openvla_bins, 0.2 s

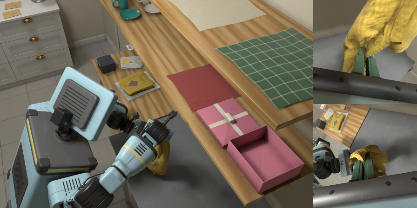R 19 107 1301, 8 2 100, 89 45 -8, 3. L -12 176 1450, 88 48 5, -33 67 -66, 6. Base. Camera 1449, -2 -71 -71

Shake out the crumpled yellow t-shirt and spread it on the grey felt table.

126 129 126 124 120 112 1 120 114 128 132 133 144 17 128 128 128
